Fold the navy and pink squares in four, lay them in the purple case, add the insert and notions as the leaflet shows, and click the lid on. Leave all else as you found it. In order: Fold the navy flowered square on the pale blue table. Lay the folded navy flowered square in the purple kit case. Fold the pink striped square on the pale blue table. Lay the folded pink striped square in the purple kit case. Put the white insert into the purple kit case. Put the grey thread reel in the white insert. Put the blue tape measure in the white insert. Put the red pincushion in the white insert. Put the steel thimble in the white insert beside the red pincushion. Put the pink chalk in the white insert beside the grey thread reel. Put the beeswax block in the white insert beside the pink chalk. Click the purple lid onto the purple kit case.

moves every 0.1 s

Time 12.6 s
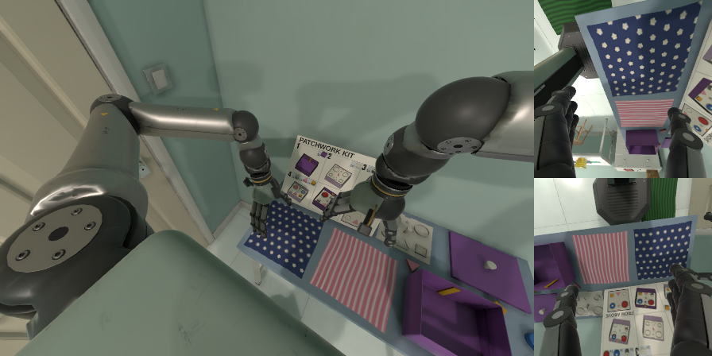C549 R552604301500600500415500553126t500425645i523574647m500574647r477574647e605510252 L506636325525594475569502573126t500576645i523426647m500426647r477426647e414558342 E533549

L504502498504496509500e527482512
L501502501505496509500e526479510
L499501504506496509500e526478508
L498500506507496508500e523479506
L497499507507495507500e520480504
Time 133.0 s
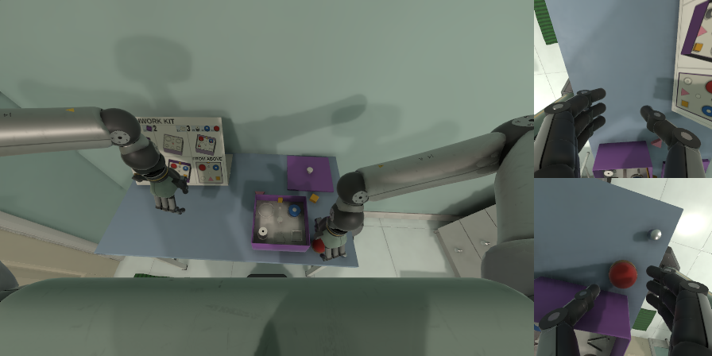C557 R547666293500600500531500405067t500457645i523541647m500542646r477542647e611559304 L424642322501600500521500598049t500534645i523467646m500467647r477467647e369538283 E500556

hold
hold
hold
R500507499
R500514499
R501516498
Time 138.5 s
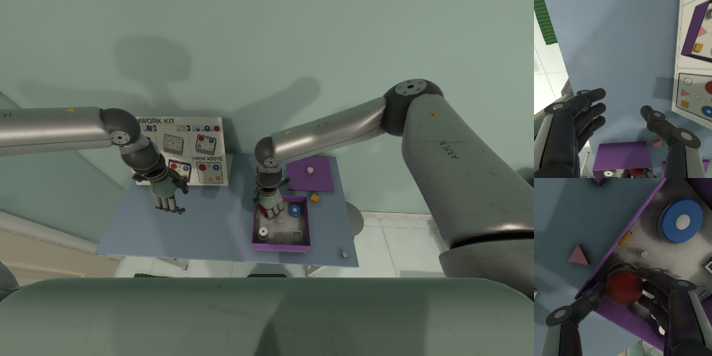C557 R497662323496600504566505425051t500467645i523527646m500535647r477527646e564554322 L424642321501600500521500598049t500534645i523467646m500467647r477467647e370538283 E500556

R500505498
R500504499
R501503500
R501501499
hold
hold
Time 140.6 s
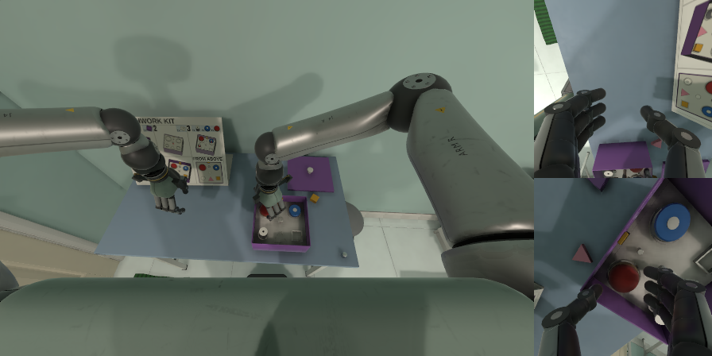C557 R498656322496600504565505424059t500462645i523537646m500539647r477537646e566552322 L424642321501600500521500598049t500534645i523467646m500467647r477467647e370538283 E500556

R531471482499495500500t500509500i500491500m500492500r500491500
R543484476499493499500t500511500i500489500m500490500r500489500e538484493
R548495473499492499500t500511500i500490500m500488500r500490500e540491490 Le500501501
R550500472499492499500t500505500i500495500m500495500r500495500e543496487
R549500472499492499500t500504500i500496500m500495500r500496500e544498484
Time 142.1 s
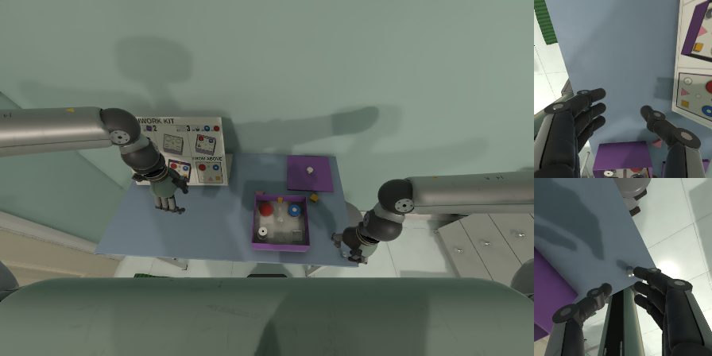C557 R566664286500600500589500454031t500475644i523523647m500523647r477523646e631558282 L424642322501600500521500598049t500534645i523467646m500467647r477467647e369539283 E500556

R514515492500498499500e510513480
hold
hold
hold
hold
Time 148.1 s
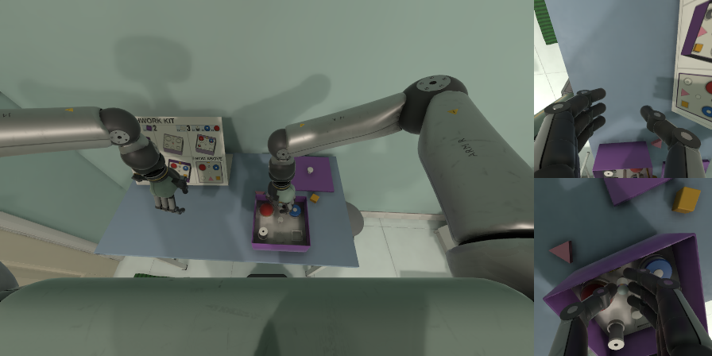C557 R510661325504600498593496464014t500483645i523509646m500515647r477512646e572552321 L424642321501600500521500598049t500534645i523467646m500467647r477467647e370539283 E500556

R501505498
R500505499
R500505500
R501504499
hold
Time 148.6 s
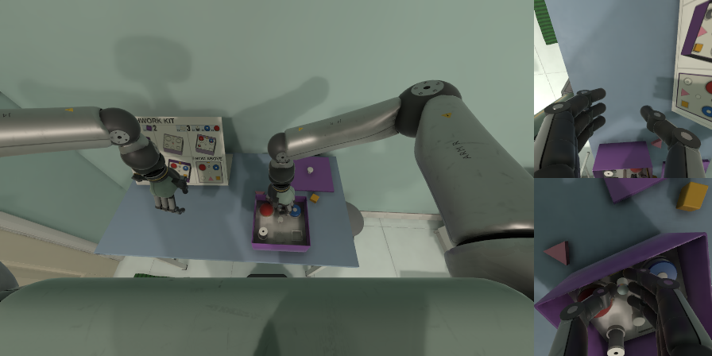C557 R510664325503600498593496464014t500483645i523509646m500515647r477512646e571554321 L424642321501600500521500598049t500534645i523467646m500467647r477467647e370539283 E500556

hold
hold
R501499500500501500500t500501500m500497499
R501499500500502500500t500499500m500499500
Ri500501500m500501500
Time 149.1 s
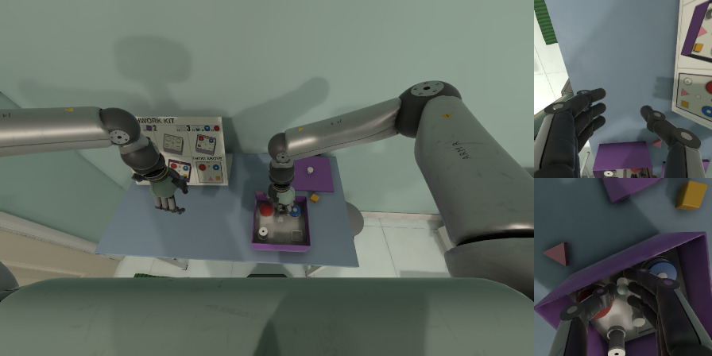C557 R510664325503600498593496463015t500482645i523509646m500515648r477512646e571554321 L424642321501600500521500598049t500534645i523467646m500467647r477467647e370539283 E500556

Rm500501500r500501500
Rt500499500i500502500m500501500r500502500
Ri500502500m500502500r500503500
Rt500496500i500504500m500503500r500504500
Ri500505500m500504499r500504500
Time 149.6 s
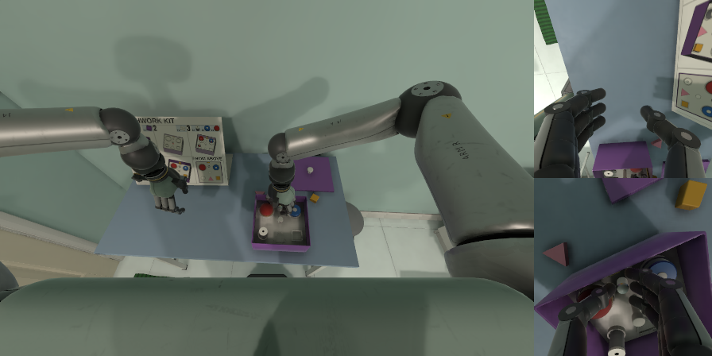C557 R510664325503600498593496463021t500480645i523513646m500518648r477515646e572555321 L424642321501600500521500598049t500534645i523467646m500467647r477467647e370539283 E500556

Rt500499499i500506500m500502499
Ri500505501r500502501
R501497499t500501500r500502501
R501484499
R500471499500501500500t500498500i500503500m500502500r500503500
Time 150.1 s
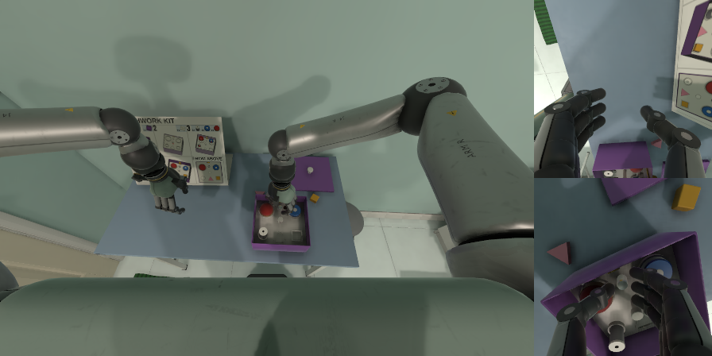C557 R510659325503600498593496462022t500479645i523518647m500519647r477519647e572553321 L424642321501600500521500598049t500534645i523467646m500467647r477467647e370539282 E500556

R497469502500505500500t500494500i500506500m500505500r500506500
R495475506500511500500t500491500i500509500m500508500r500509500
R494483508500520500500t500489500i500511500m500510500r500511500e493488500
R494491508500528500500t500490500i500510500m500509500r500509500e493488501
R493496508501532500500r500506500e493497501
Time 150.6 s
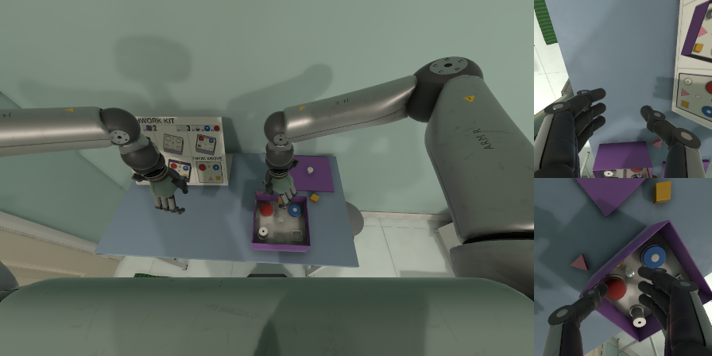C557 R507650328502600497575496433045t500468645i523531647m500531647r477531647e571546321 L424642321501600500521500598049t500534645i523467646m500467647r477467647e370539283 E500556

R493498509501532500500
R493500510500532500500
R492499510500532500500m500501500e491503501
R491499510501532500500e488497501
R491499510501532500500e491501501
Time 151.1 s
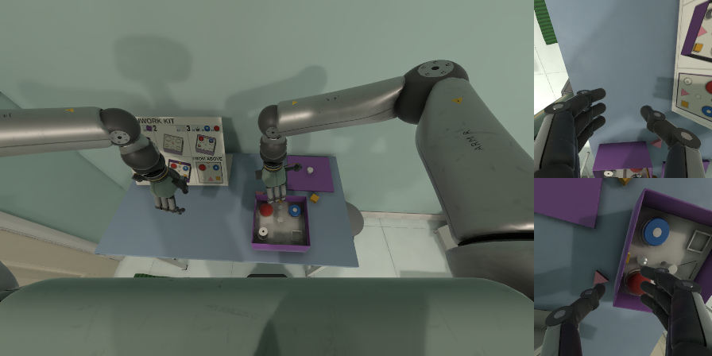C557 R502650334501600496529496404050t500465645i523533647m500533647r477533647e567547322 L424642321501600500521500598049t500534645i523467646m500467647r477467647e369539282 E500556

R492499510501532500500e493505501
R492500510501532500500e492506501
R491499511501532500500e489500501
R491499510501532500500e489499501
R492499510501532500500
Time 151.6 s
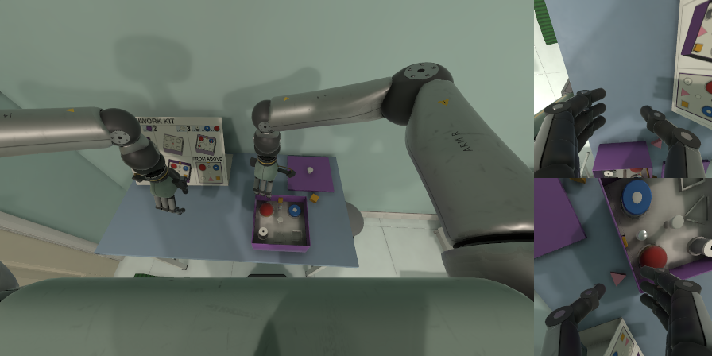C557 R497650340499600497470497405050t500465645i523533647m500533647r477533647e563548322 L424642321501600500521500598049t500534645i523467646m500467647r477467647e370539283 E500556

R492500510500532500500
R493502509500532500500e490505501
R494502508501533500500e489501500 Le502500502
R494503507501532500500e491504501
R495506506501530500500
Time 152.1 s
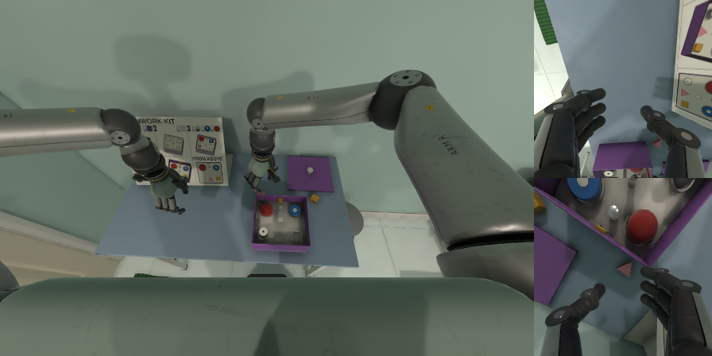C557 R493652345498600498417497444050t500465645i523533647m500533647r477533647e559551322 L424642321501600500521500598049t500534645i523467646m500467647r477467647e370539283 E500556

R495518506500519500500
R495530505500507500500
R497534503
R500531500
R501518499
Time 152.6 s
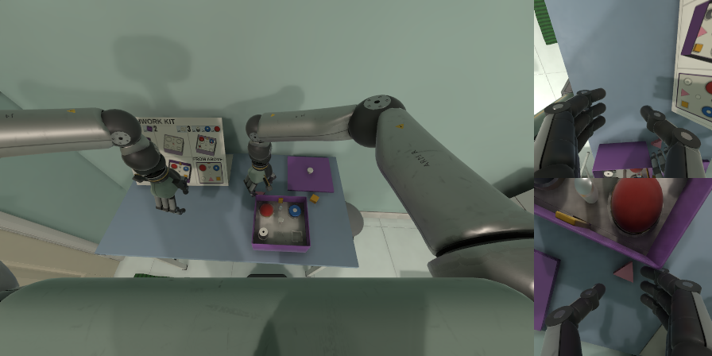C557 R491668347498600498411497454050t500465645i523533647m500533647r477533647e553561321 L425643321501600500521500598049t500534645i523467646m500467647r477467647e370539283 E500556

R502506499
hold
hold
hold
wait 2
R500508498
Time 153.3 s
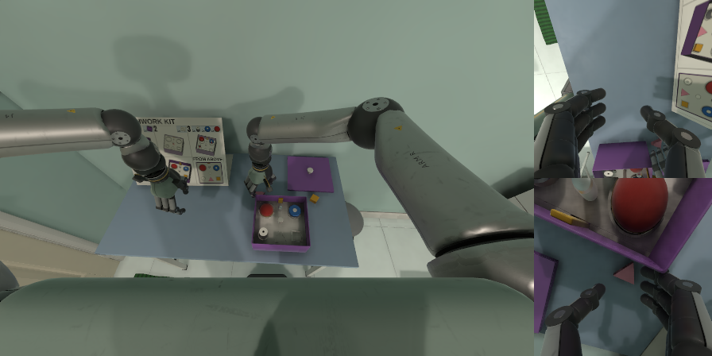C557 R491668348498600499411497454050t500465645i523533647m500533647r477533647e553562321 L424642321501600500521500598049t500534645i523467646m500467647r477467647e370539283 E500556

R500518497500501500500
R500521497
R501519498t500502500i500498500m500498500r500498500
R501513498t500505500i500495500m500495500r500495500
R501506498t500509500i500491500m500491500r500491500
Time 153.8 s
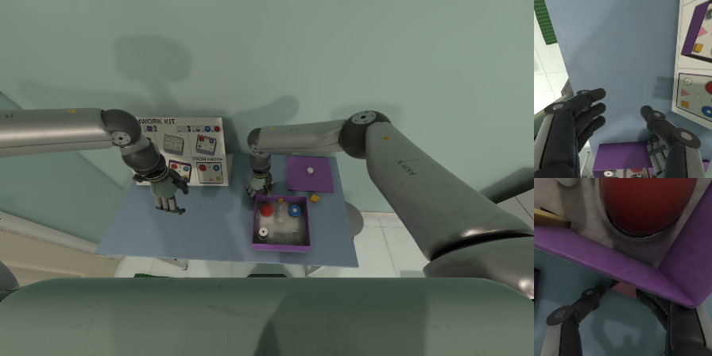C557 R490678347498600498411497455047t500467645i523531647m500531647r477531647e551569320 L425643321501600500521500598049t500534645i523467646m500467647r477467647e370539283 E500556

Rt500511500i500489500m500489500r500489500
Rt500503500i500499500m500499500r500499500
Rt500506498i500498499m500498499r500498499
Rt500509497i500497498m500497498r500497498
Rt500510497i500495498m500495498r500495498
Ri500495499m500494499r500495499
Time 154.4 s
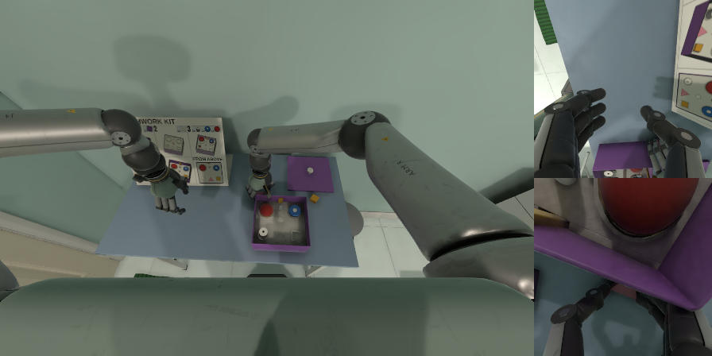C557 R490678347498600499411497454034t500473644i523525646m500525646r477525646e551569320 L424643321501600500521500598049t500534645i523467646m500467647r477467647e370539283 E500556

hold
Rm500495499
Ri500495499
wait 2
R501482499
R501463499
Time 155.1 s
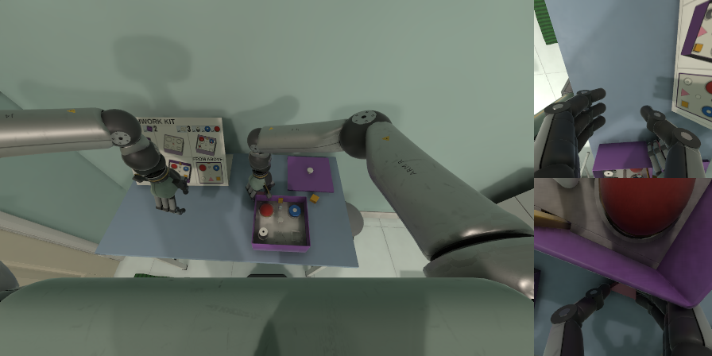C557 R490678347498600498411497455034t500473644i523525646m500525646r477524646e551567320 L425642321501600500521500598049t500534645i523467646m500467647r477467647e370539283 E500556

R501450500e508467505
R501448498500499500500
R502456493500495500500
R504470489500489500500
R506484488500481499500
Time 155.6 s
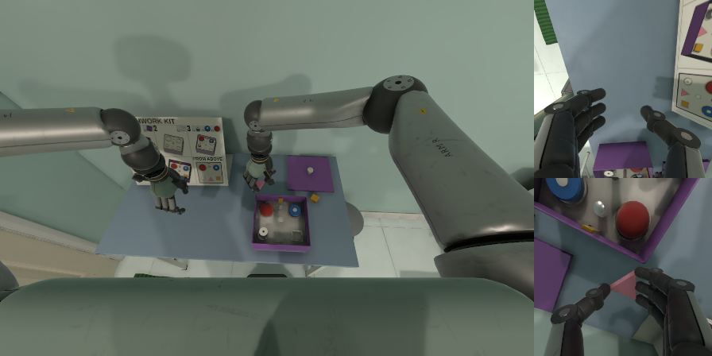C557 R491652345498600499415498447034t500473644i523525646m500525646r477524646e557552322 L424642321501600500521500598049t500534645i523467646m500467647r477467647e370539283 E500556

R505492488500476499500
R505496486500473499500
R506498486501472500500
R506499485501472500500
R506499483501473500500
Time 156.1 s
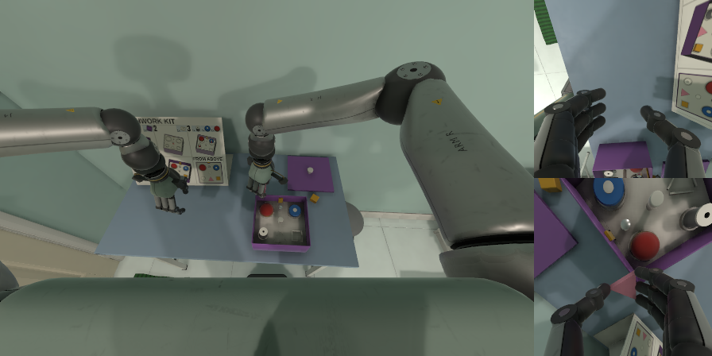C557 R494650338499600500451500413034t500473644i523525646m500525646r477524646e560547322 L424642321501600500521500598049t500534645i523467646m500467647r477467647e370539283 E500556

R506499483501473500500e503490499
R507499484501473500500e504489499
R506499484500473500500e503490499
R506499484500473501500e504492499
R506500484501472501500e505493499
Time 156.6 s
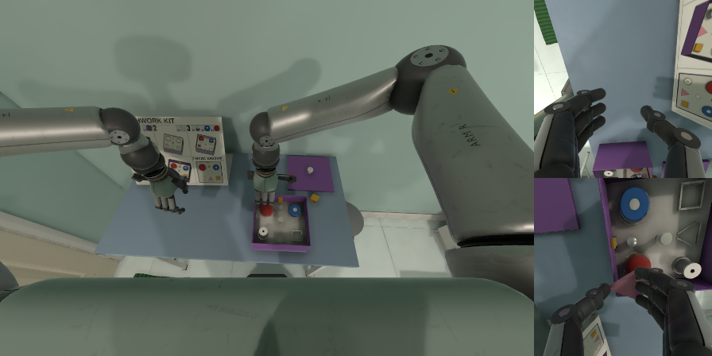C557 R497650329498600501500501400034t500473644i523525646m500525646r477524646e562541322 L424642321501600500521500598049t500534645i523467646m500467647r477467647e370539283 E500556

R507499484501472501500e506494499
R507499483501473501500
R506499484500473501500
R506499484500472501500
R506499484501472501500
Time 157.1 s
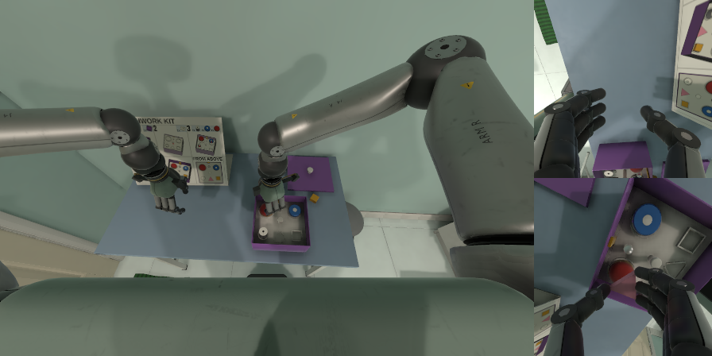C557 R499650322496600501545503411034t500473644i523525646m500525646r477524646e566538321 L424642321501600500521500598049t500534645i523467646m500467647r477467647e370539283 E500556

R506500483501473501500
R507500484500473501500
R506499484500473501500e502491498
R506499484500473501500
R506499484500472501500
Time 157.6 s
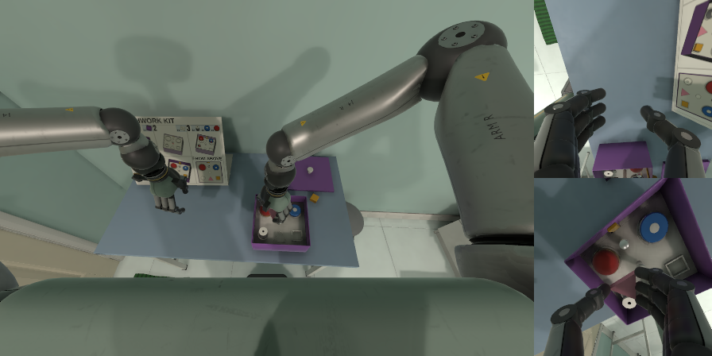C557 R502650314494600500584505445034t500473644i523525646m500525646r477524646e567534320 L424642321501600500521500598049t500534645i523467646m500467647r477467647e370539283 E500556

R506499484500472501500
R507499484499473501500
R507499484499473502500
R506499484499473502500
R506500484499473501500
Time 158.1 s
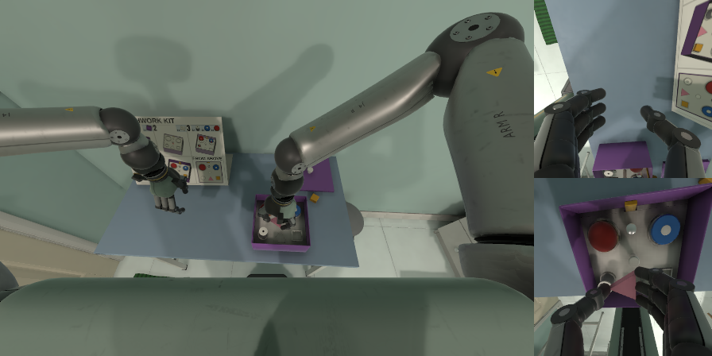C557 R505649305492600496600507495034t500473644i523525646m500525646r477524646e569532319 L424642322501600500521500598049t500534645i523467646m500467647r477467647e370538283 E500556

R506500485499473501500e496494499
R505501485499472501500
R505505486500475501500
R505512488500481501500
R504518493500489500500
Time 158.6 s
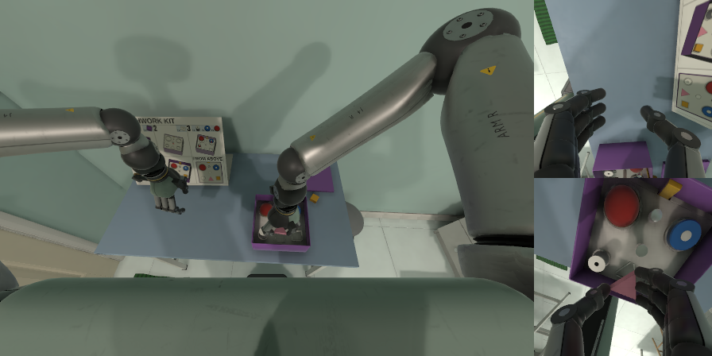C557 R508653297494599492589509544034t500473644i523525646m500525646r477524646e567531320 L424642322501600500521500598049t500534645i523467646m500467647r477467647e370539283 E500556

R502523497e497525505
R501520499e502528504
R501515499e505521503
R501507499
R501502499
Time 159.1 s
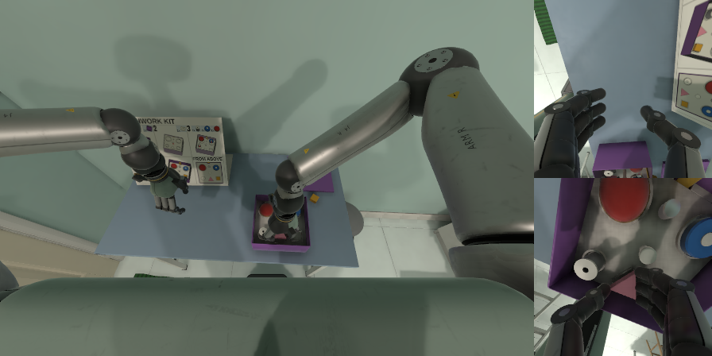C557 R509662297495599491588509547034t500473644i523525646m500525646r477524646e567542321 L424642321501600500521500598049t500534645i523467646m500467647r477467647e370539283 E500556

hold
hold
hold
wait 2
R501500498
R501502497499499501500
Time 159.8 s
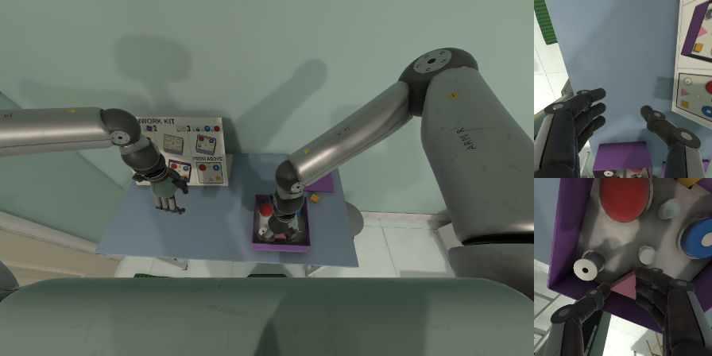C557 R508662296494599491588509547034t500473644i523525646m500525646r477524646e567542321 L424642322501600500521500598049t500534645i523467646m500467647r477467647e370539283 E500556

R501503496
R502504497
R501504498
R501504499500500501500e506509500
R501503499e507509500
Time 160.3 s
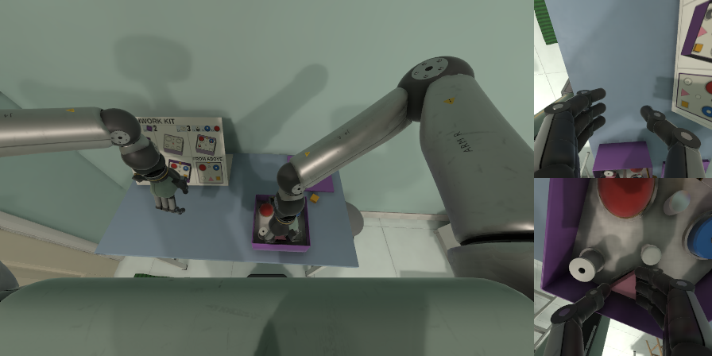C557 R509665296493599490587511547034t500473644i523525646m500525646r477524646e568545322 L424642322501600500521500598049t500534645i523467646m500467647r477467647e370539283 E500556

Re504505500
hold
hold
hold
R501500499500501500500t500505499i500497499m500497499r500498499
R501500499500502500500t500501500i500499500m500499500r500499500
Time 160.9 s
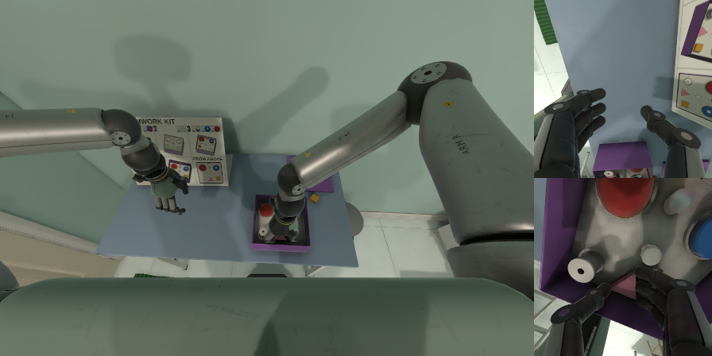C557 R509665296493599490588511547034t500473645i523525646m500525646r477525646e569547322 L424643322501600500521500598049t500534645i523467646m500467647r477467647e370539283 E500556

Rt500499500i500501500m500501500r500501500
Ri500501500
Rt500499500i500502500m500501500r500501500
Rt500499500m500502500r500502500
Rt500498500i500502500
Rt500499500i500501500r500502500
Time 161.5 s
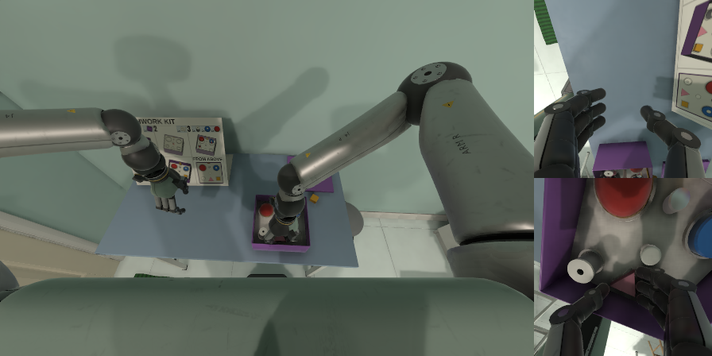C557 R509665296493599490588511546039t500471645i523528646m500527647r477527646e569547322 L424642322501600500521500598049t500534645i523467646m500467647r477467647e370539283 E500556

Rt500499500i500501500m500501500
Rm500501500r500501500
R501497499i500501500m500501500r500501500
R501483499
R502468501500501500500
R508462508500506500500
